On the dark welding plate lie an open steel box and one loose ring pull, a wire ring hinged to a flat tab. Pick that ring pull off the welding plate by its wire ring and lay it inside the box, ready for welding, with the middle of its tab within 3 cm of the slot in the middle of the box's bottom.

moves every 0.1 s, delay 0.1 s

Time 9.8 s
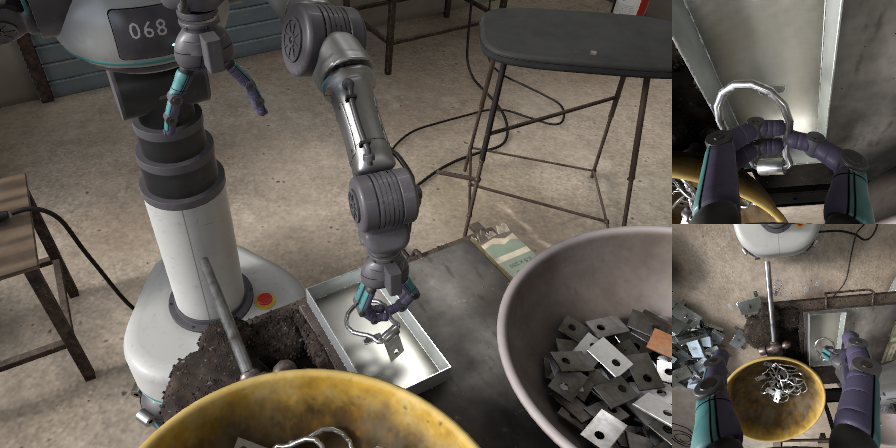C543 R470579376500600500589500545083t500450596i508549597m492549597e418523390 L517641355508599488597494522000t500507583i508496585m492496584e497576409

L490505513511500498500
L489504514512500497500
L490506513511500496500
L492510512509500495500
L494512509506499496500
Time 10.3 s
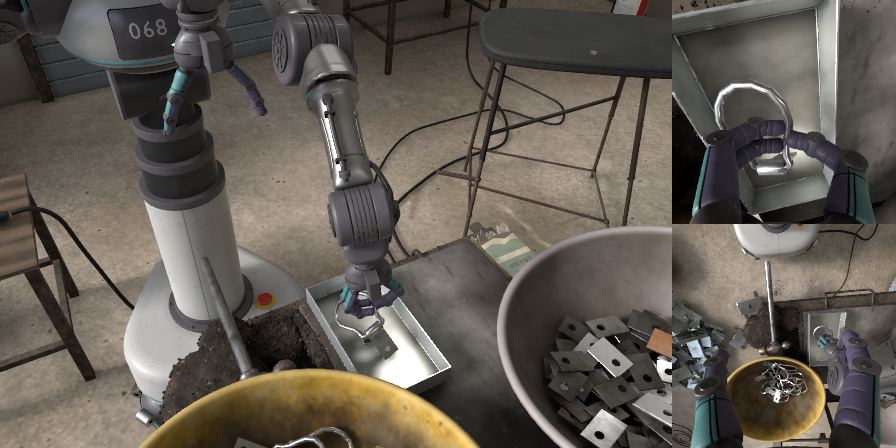C543 R470579376500600500589500545083t500450596i508549597m492549597e418523390 L513644362514599507597485519000t500507583i508496585m492496584e493578407

L495512507503500497500
L497511505
L498510503
L499506502499500500500
L499502501
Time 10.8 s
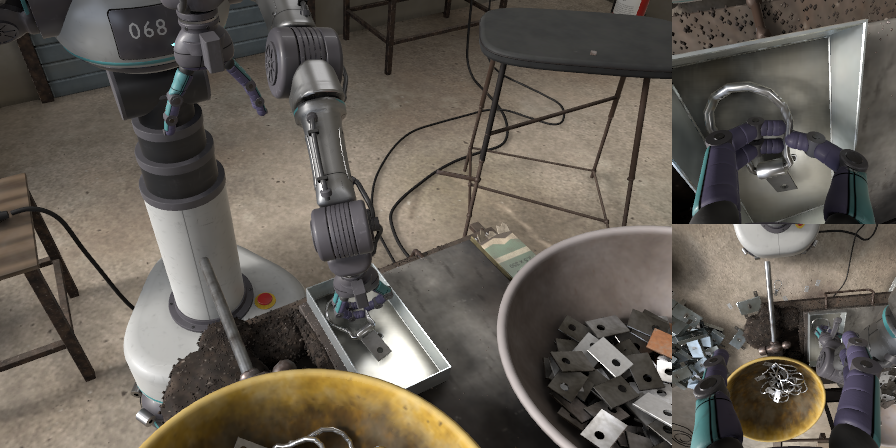C543 R470580376500600500589500545083t500450596i508549597m492549597e418523390 L511650365518598511596481518000t500507583i508496585m492496584e492581408

hold
hold
Lt500490492i500508495m500508496
Lt500496498i500503499m500503499
Lt500501500i500501500m500501500
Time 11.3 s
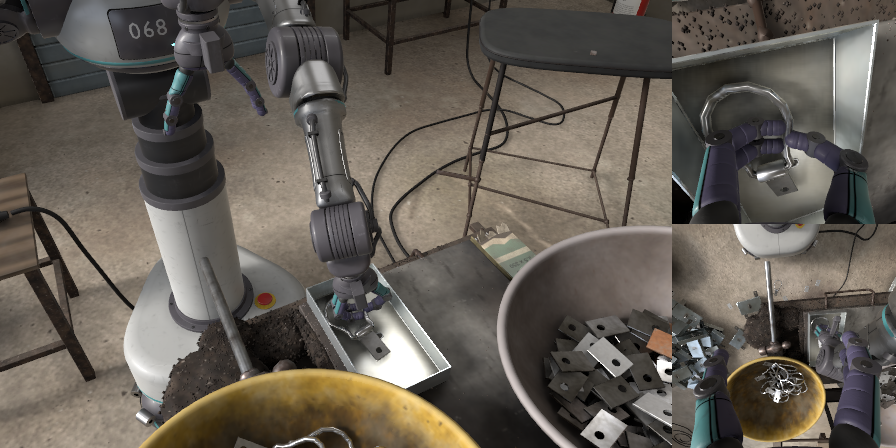C543 R470579376500600500589500545083t500450596i508549597m492549597e418523390 L511651365518598510596481518000t500507583i508496585m492496584e492580408

Li500500499m500499500
Lt500501499i500499499
Li500498499m500498499
Lt500503500i500495500m500496500
Lt500505500i500494500m500494500
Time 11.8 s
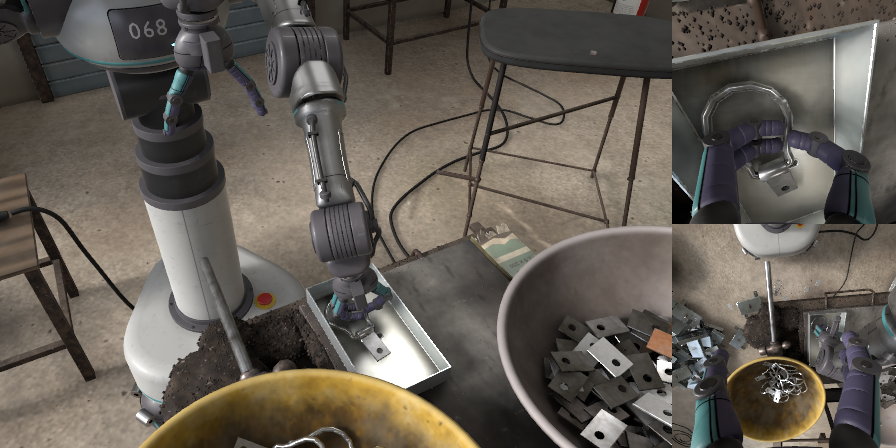C543 R470579376500600500589500545083t500450596i508549597m492549597e418523390 L511651365518598510596481518003t500508583i508494585m492494584e492581408

Lt500504500
Lt500502500i500497500m500496500
hold
hold
L500499500
L500494500
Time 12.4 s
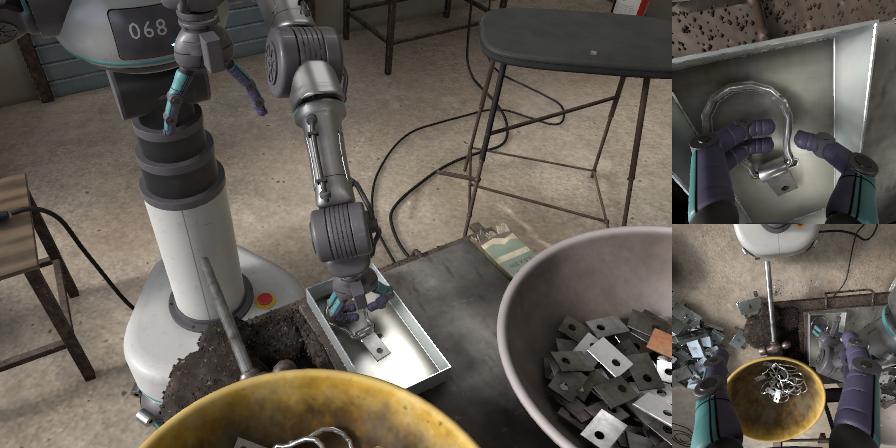C543 R470579376500600500589500545083t500450596i508549597m492549597e418523390 L511651365518598510596481518013t500513583i508489585m492488585e492580408

L500487500
L500478500
L500470501t500501500i500498500m500499500
L498465503499499501500t500505500i500495500m500495500
L497463506498499503500t500508501i500491500m500492500
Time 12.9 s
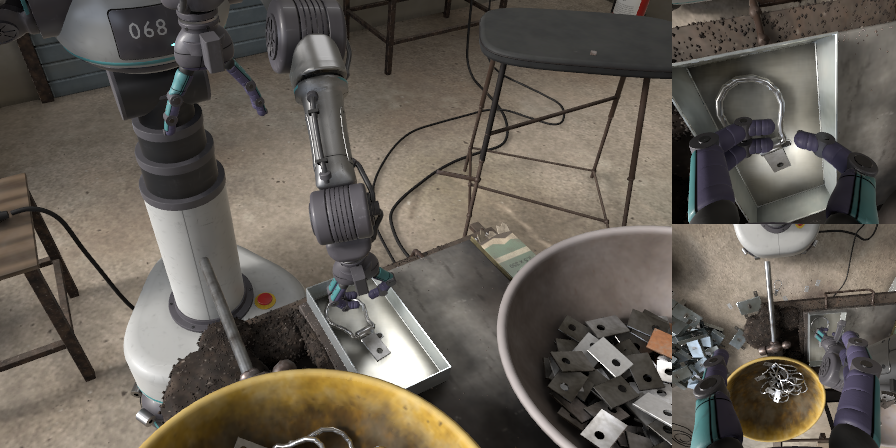C543 R470579376500600500589500545083t500450596i508549597m492549597e418523390 L511640365518598510596481518014t500513583i508488585m492488585e493565406

L496463510497500506500t500511501i500489500m500489500
L494464514495500509500t500511501i500489500m500488500
L491467519495500509500t500512502i500489502m500488502
L489471521496500508500t500510503i500490504m500490504
L491479518497500506500i500493503
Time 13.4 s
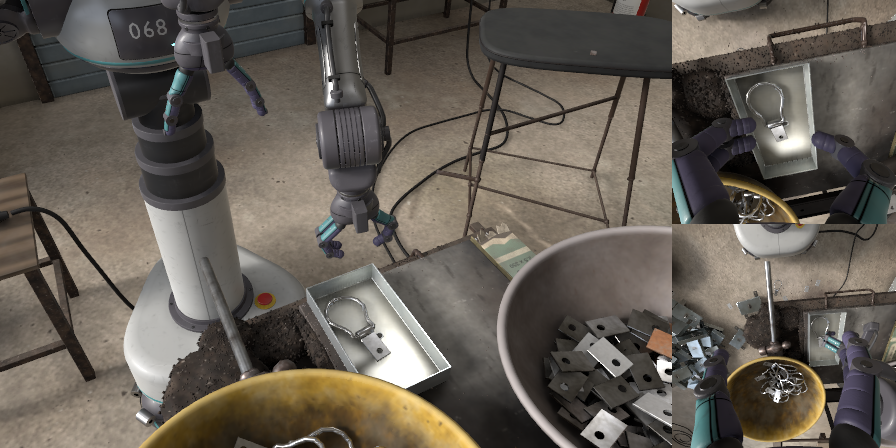C543 R470579376500600500589500545083t500450596i508549597m492549597e418523390 L507622372505600503598494520045t500529586i508473586m492472586e498541414

L494487512498500504500
L497494506
hold
hold
hold
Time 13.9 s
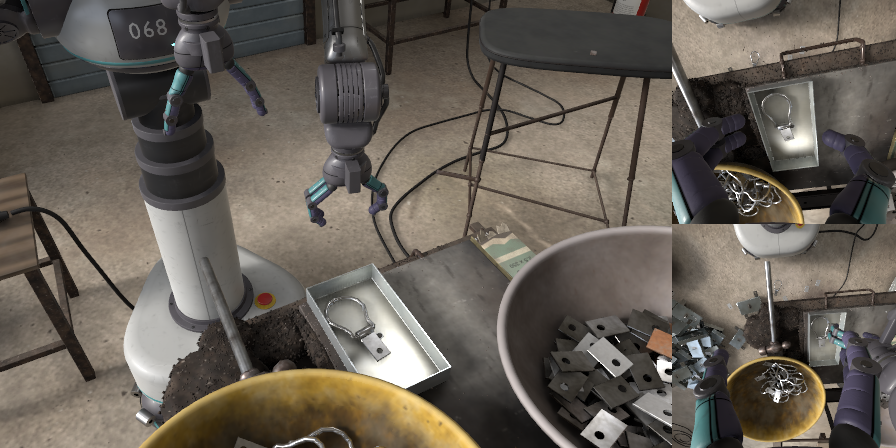C543 R470579376500600500589500545083t500450596i508549597m492549597e418523390 L505617377500600500598500520055t500534587i508468588m492467589e499536417

hold
hold
hold
hold
hold
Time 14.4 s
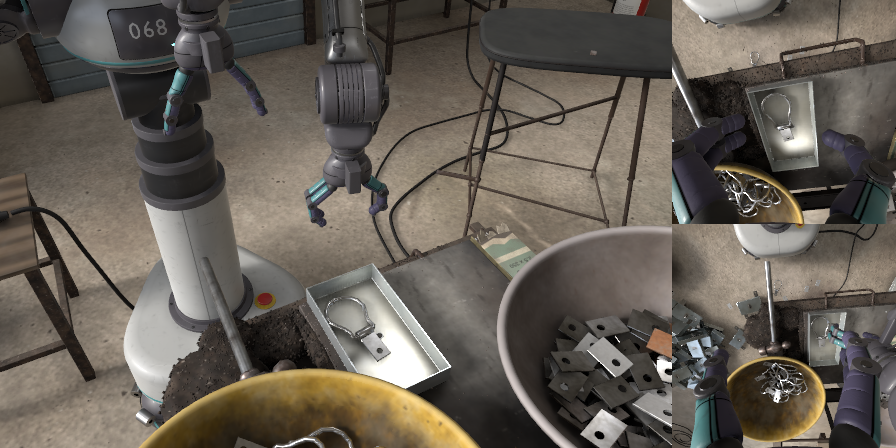C543 R470579376500600500589500545083t500450596i508549597m492549597e418523390 L505617377500600500598500520055t500533587i508468588m492467589e499537417

hold
hold
hold
hold
hold
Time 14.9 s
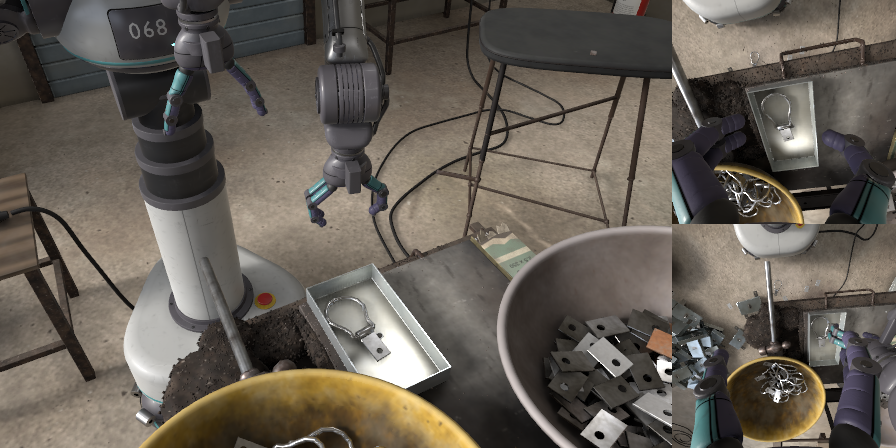C543 R470579376500600500589500545083t500450596i508549597m492549597e418523390 L505617376500600500598500520055t500533587i508468588m492467589e499537417

done
